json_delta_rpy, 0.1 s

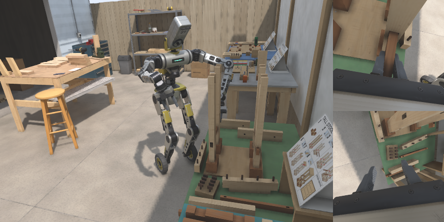R 623 -361 543, 21 35 -91, 65 65 40, 59. L 456 152 231, 45 -49 -74, -73 -68 0, 19. Base. Camera 1822 -1002 1107, -82 41 -40, 47 88 -7

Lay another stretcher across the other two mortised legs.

{"left": {"position": {"x": 0.0, "y": -1.0, "z": 0.1}, "rotation": {"roll": 0.0, "pitch": 0.0, "yaw": 0.3}, "grip": 0.00}}
